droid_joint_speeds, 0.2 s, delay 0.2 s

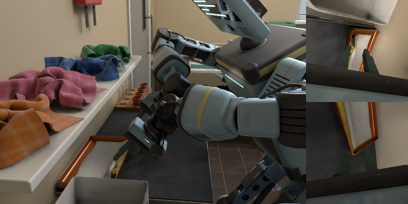R joints 137 -1 -108 102 -114 87 28, 521 39 82, 66 -16 -73, 71 -18 68, 30. L joints -36 122 59 121 59 -50 -26, 572 249 82, 65 -16 -74, 72 -17 67, 30. Torso joints 389. Base. Camera 561 925 498, -10 -93 -34, -99 11 -1

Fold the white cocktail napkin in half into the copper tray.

[0.04, 0.02, 0.15, 0.04, 0.22, 0.06, -0.04, 0.59, 0.17, -0.05, 0.03, 0.06, 0.35, -0.20, -0.17, 0.59, 0.000, 0.000, 0.000, 0.00]
